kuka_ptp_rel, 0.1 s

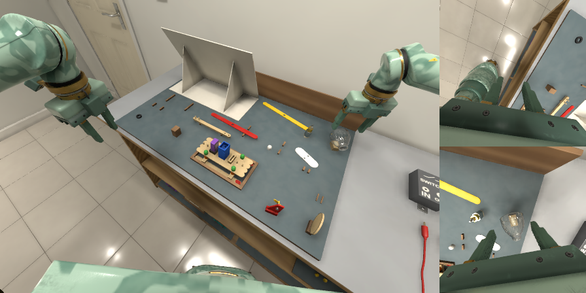R joints 100 46 -105 64 -112 95 -6, 582 -389 111, 0 0 -100, -9 -100 0, 74. L joints 83 68 -68 115 134 -127 -17, 424 339 187, 0 1 -100, 95 -30 0, 41. Torso joints 334. Base. Camera 143 7 513, 62 6 -78, 9 -100 0

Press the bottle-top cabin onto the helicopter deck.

R: PTP_REL {A1 -1.21, A2 -0.26, A3 0.20, A4 -0.41, A5 0.10, A6 -1.19, A7 0.43}
L: PTP_REL {A1 -0.04, A2 0.01, A3 0.02, A4 -0.05, A5 -0.03, A6 0.03, A7 -0.09}
